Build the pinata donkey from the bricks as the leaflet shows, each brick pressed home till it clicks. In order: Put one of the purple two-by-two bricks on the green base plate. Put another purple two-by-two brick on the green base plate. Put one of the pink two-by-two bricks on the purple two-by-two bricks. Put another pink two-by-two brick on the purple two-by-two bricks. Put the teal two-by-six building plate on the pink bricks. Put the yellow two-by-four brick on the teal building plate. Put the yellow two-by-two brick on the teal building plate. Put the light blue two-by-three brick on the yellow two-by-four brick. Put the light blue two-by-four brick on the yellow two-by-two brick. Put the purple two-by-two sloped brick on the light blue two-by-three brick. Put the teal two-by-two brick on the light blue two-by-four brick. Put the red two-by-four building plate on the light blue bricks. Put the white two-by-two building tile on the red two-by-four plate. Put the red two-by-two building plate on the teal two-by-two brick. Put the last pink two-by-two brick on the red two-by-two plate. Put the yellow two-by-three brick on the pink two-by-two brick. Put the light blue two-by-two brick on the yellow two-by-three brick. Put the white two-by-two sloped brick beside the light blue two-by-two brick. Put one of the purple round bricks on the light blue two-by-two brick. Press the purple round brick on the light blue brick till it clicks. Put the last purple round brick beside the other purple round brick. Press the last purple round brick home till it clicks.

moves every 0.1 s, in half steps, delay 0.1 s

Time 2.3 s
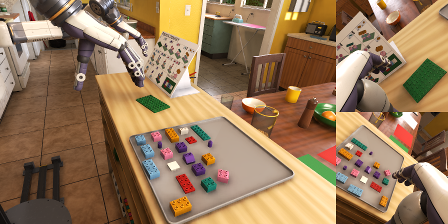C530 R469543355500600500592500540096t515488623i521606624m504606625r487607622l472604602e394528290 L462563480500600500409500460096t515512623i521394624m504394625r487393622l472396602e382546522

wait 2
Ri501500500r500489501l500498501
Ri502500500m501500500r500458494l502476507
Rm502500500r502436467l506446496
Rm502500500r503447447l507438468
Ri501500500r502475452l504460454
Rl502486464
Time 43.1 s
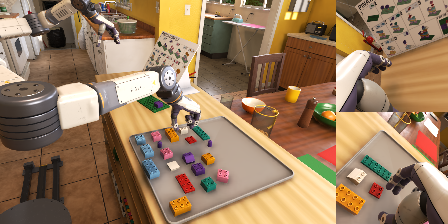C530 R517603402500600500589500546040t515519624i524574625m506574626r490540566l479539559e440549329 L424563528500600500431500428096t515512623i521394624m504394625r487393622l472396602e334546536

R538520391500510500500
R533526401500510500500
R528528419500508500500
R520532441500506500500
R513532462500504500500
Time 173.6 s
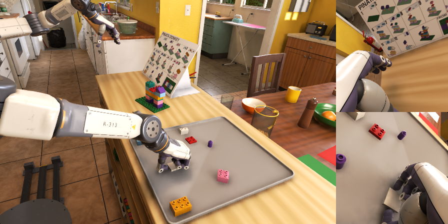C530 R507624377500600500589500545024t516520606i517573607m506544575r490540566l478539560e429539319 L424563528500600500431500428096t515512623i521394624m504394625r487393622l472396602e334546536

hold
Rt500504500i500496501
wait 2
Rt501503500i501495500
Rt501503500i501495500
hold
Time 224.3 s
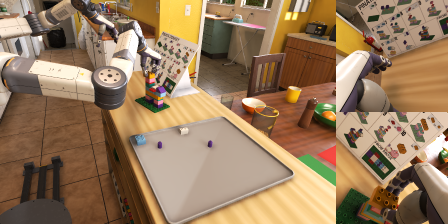C530 R480586489500600503574498567025t515527624i523567626m507567625r490543556l478542551e459563391 L424563528500600500431500428096t515512623i521394624m504394625r487393622l472396602e334546536

Rt500496500i500504500m500504500
R500488500t500492500i500508500m500508500r500499502l500499501
R500468500m500508500r500500504l500500503
R501450483500504500500t500496500i500503500m500503500r500499504l501498505
R497450449498508501500t500501500m500499500r500498506l501499503e507472467
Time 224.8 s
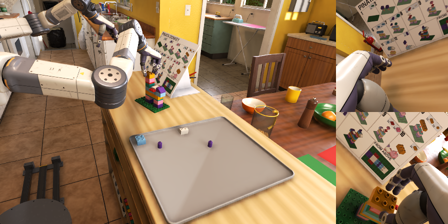C530 R480584489500600503575498567041t515519624i524574626m507575625r490542558l478541552e459562392 L425563528500600500431500428096t515512623i521394624m504394625r487393622l472396602e334546536

R496464411498512501500t500502500r500498505l501498504
R498484386500514500500r500499504
R498504374500514500500l501499503
R497518372498514501500r500500502l500500502
R496524375498512501500
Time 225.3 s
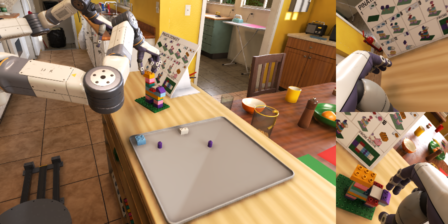C530 R479577469501600503580498560040t515519624i524574626m507574625r490540564l479539558e459559375 L425563528500600500431500428096t515512623i521394624m504394625r487393622l472396602e334546536

R496530375498512501500
R496536375498512501500
R495540378498512501500
R497548380498512501500
R497552384498512501500
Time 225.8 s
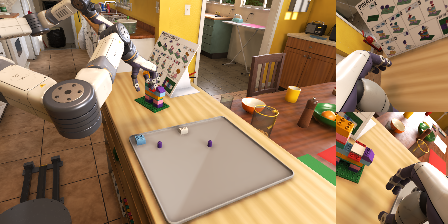C530 R478584440500600502586499551040t515519624i524574626m507574625r490540566l478539559e451556345 L425563528500600500431500428096t515512623i521394624m504394625r487393622l472396602e334546536

R496562390498512501500
R495570395498512501500
R497576408498512501500
R497578427498510501500e456466460
R498572451498508501500
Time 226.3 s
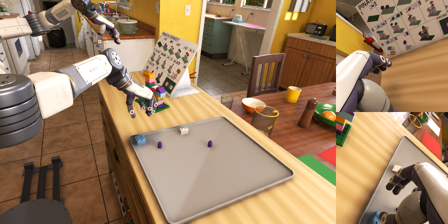C530 R477599414500600501591500543040t515519624i524574626m507574625r490540566l478539559e434542323 L424563528500600500431500428096t515512623i521394624m504394625r487393622l472396602e334546536

R499562474
R501544487
hold
hold
hold
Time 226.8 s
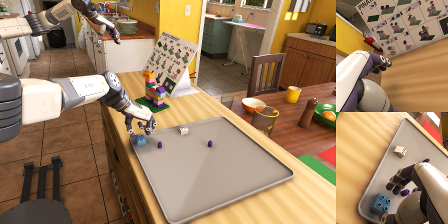C530 R477612407499600500592501539040t515519624i524574626m507574625r490540566l478539559e431540320 L425563528500600500431500428096t515512623i521394624m504394625r487393622l472396602e334546536

R500518500
R500534500
R500540500
R500528500
R500516500
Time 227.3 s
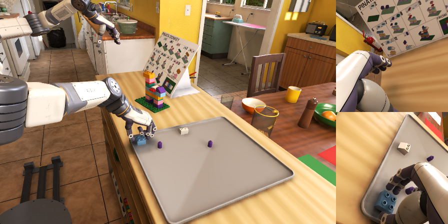C530 R477617407499600500592501539040t515519624i524574626m507574625r490540566l478539559e432541321 L425563528500600500431500428096t515512623i521394624m504394625r487393622l472396602e334546536

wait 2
Rt500498500
Rt500497500
Rt500503500i500493499m500495500
hold
Ri500494500m500495500
